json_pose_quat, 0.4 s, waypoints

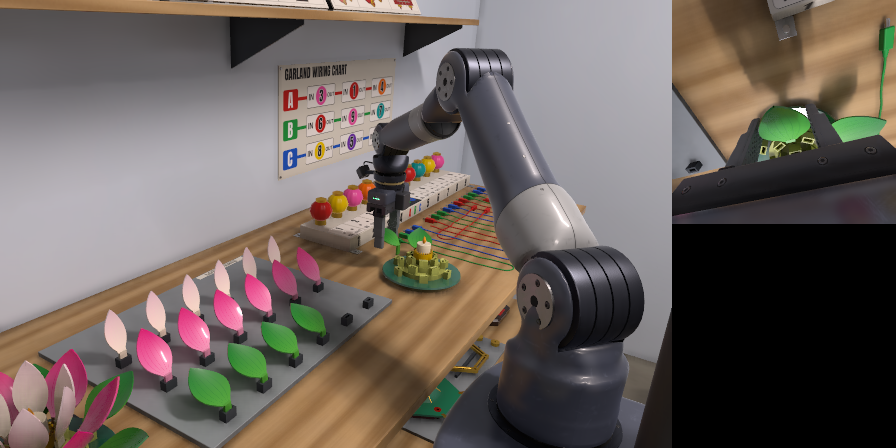R 519 -378 68, -1 0 -100, 2 -100 0, 55. Base. Camera -26 664 525, 51 -79 -34, -83 -56 4
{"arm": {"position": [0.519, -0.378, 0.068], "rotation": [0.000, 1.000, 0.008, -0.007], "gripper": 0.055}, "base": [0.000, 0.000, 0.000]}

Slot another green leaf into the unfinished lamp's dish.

{"arm": {"position": [0.519, -0.376, 0.058], "rotation": [0.001, 1.000, 0.009, -0.008], "gripper": 0.050}, "base": [0.000, 0.000, 0.001]}
